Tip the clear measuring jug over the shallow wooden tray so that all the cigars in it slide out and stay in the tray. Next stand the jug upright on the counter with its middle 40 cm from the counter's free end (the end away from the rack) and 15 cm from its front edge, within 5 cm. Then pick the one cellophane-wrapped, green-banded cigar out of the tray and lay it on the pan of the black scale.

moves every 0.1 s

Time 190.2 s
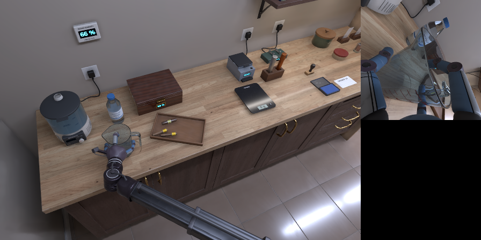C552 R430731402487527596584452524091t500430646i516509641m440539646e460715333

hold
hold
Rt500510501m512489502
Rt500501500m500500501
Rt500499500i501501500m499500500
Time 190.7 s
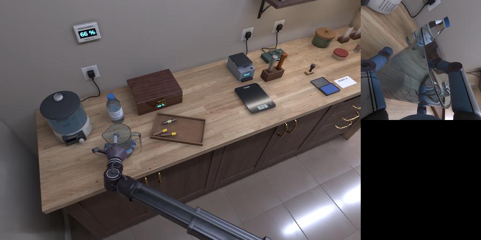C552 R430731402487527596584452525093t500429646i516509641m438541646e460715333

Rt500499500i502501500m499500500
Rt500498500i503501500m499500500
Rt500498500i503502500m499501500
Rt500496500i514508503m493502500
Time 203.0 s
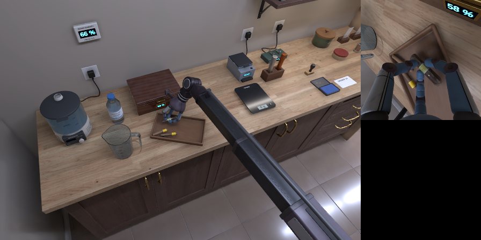C552 R487746445452586482580551530019t500483645i516509646m484508646e529694435

R500477500m506501498e499477500
R500486500i495498498m504499498e500485499
Ri496498498m503499499
hold
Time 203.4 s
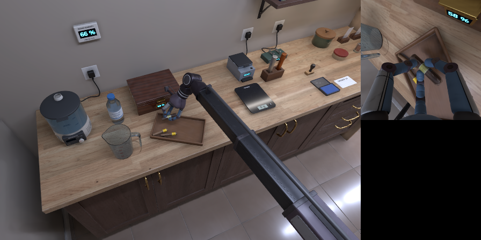C552 R487741445452586482580551530020t500482645i516508646m484508646e529688435

hold
hold
R511499504502503501500
R523498509504507503500
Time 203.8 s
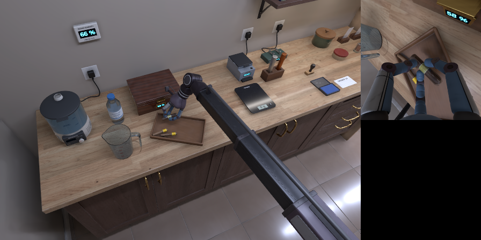C552 R488741446451586484581551529020t500482645i516508646m483508646e529688435

R539496515507511505500
R550494519509514507500
R559492523510517507500
R563491525510518507500
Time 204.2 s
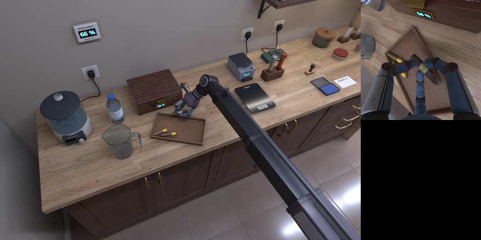C552 R505739453443582501581555521020t500482645i516508646m483508646e547688431

R564490526509518507500
R564489526508518507500
R564489525507518506500
R564490525506518506500
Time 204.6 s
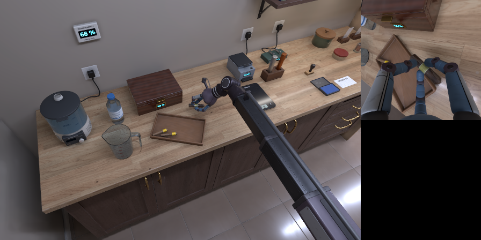C552 R527735463439577521579560510020t500482645i516508646m483508646e570688427

R564491526505518505500
R564493526503518504500
R563495526501518503500i496499499
R563497526500518503500
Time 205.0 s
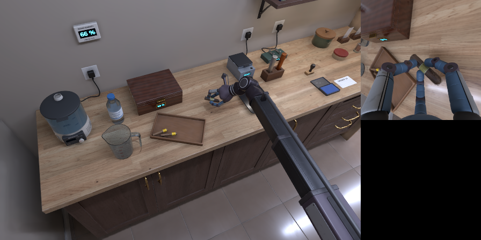C552 R548733472442573536577564495020t500482645i516508646m483508646e588688425

R563499527498518502500
R564501527496518502500
R563503527494518501500
R563506527493518501500
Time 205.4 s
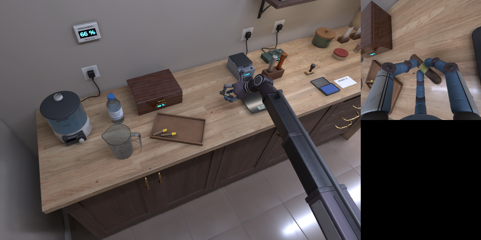C552 R570733481448574544572565476020t500482645i516508646m483508646e604688429

R563508527492518500500
R563510527490519500500
R562511527489518499500
R562511527488518499500
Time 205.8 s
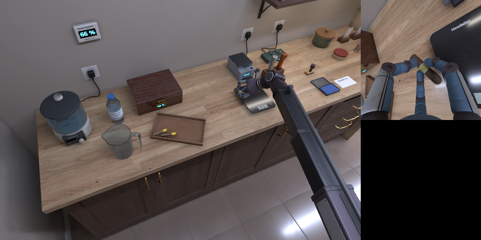C552 R592737490458579545565561454020t500482645i516508646m483508646e618688436

R559512526488517499500
R555511525488516499500
R545509520490513499500
R533507515492510499500
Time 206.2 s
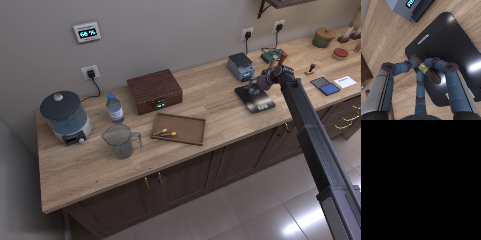C552 R610740498466585541555553436020t500482645i516508646m483508646e630688447

R520504508
R509502504498503499500
hold
hold
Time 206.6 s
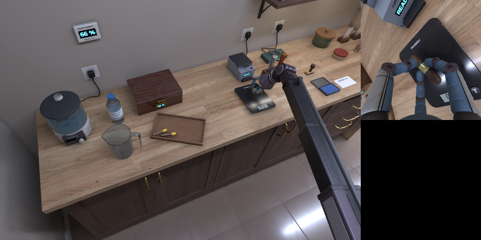C552 R613741500469586540553551432020t500482645i516508646m483508646e633688450

hold
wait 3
R500505500e500505500
R500512500e500512500
R500519500e500520500
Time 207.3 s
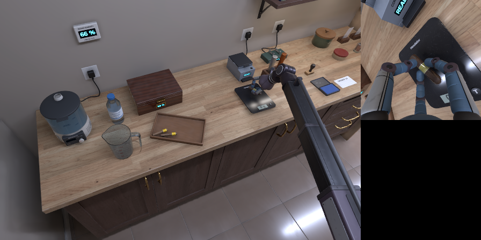C552 R613742500469586540553551432020t500482645i516508646m483508646e633690450

R500521500e500521500
R500515500e500515500
hold
hold
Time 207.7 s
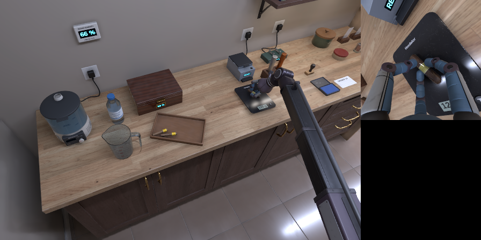C552 R613748500469586540553551432020t500482645i516508646m483508646e633695450

hold
Ri497499499m503500499
Ri499500500m501500500
Rt500499500i501500500m499500500
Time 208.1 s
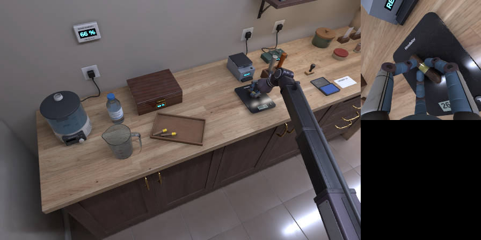C552 R613748500469586540553551432021t500482645i517508647m483508646e633695450

Rt500498500i501501500m499501500
Rt500497500i502501500m498501500
Rt500497500i502502500m498502500
Rt500493501i507504500m494504500
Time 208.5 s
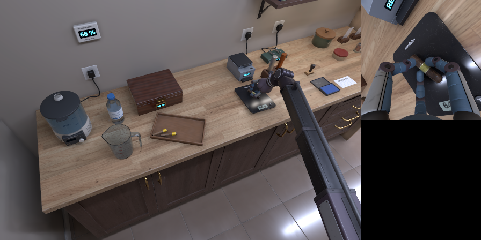C552 R613748500469586540553551432026t500479645i519509647m481509646e633695450

Ri506504500m495504500
Rt500495501i504504500
Rm498502500
hold
